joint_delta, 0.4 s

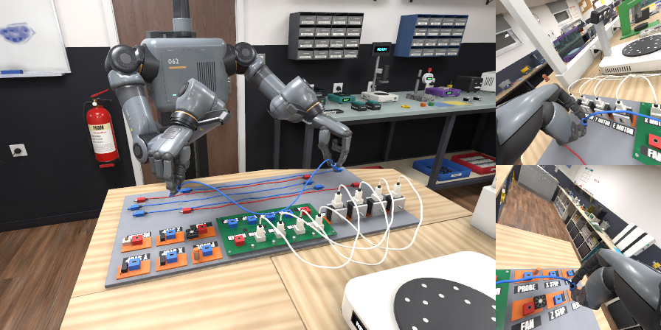R joints 22 -1 -16 104 -41 -107 61, 564 -216 141, 10 -11 -99, 55 -82 15, 0, tips 14 35 123, 24 58 125, 6 45 63, -14 43 57. L joints 30 39 -34 109 7 -93 82, 630 218 133, 20 -4 -98, -79 -60 -14, 1, tips 15 -34 123, 24 -57 125, 6 -45 63, -14 -43 56. Torso joints 688. Base. Camera 1139 -344 444, -80 44 -41, 49 87 -1

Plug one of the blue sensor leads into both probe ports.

R502516551524554521598499t504511497i499489496m500500500r500500500 L491422499501440463653499t503489497i499511496m500500500r500500500 B500500500
